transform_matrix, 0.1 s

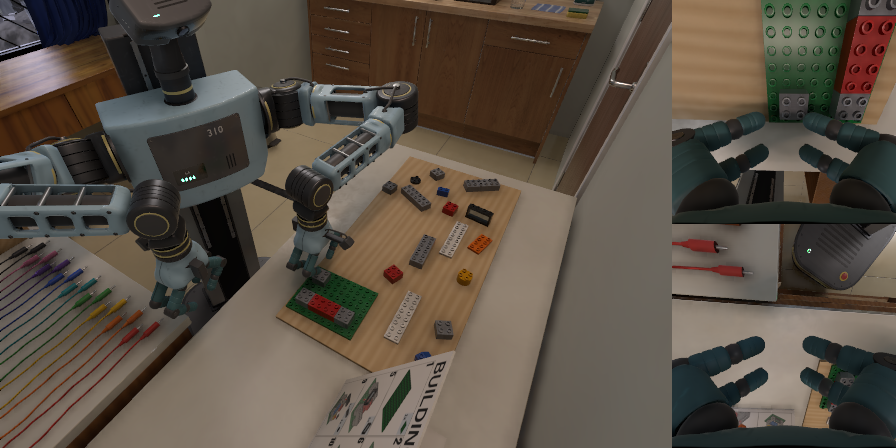R 385 -134 876, 0 0 -100, -50 86 0, 32, tips 19 -24 109, 19 24 109, -19 24 109, -19 -24 109. L 389 120 808, 0 1 -100, 44 -90 -1, 32, tips 19 24 109, 19 -24 109, -19 -23 108, -19 23 109. Base. Camera 870 -124 1451, -61 38 -69, 54 84 -2
right matrix: -0.865 -0.502 0.000 0.385 -0.502 0.865 0.000 -0.134 0.000 0.000 -1.000 0.876; gripper: 0.032; thumb: 0.019 -0.024 0.109; index: 0.019 0.024 0.109; middle: -0.019 0.024 0.109; ring: -0.019 -0.024 0.109
left matrix: 0.896 0.445 -0.001 0.389 0.445 -0.896 0.011 0.120 0.004 -0.010 -1.000 0.808; gripper: 0.032; thumb: 0.019 0.024 0.109; index: 0.019 -0.024 0.109; middle: -0.019 -0.023 0.108; ring: -0.019 0.023 0.109
base: 0.000 0.000 0.000

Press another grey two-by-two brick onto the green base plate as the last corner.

right matrix: -0.865 -0.502 0.000 0.385 -0.502 0.865 -0.002 -0.133 0.001 -0.002 -1.000 0.877
left matrix: 0.924 0.381 -0.001 0.371 0.381 -0.924 0.011 0.182 0.003 -0.011 -1.000 0.817; gripper: 0.033; middle: -0.019 -0.024 0.109
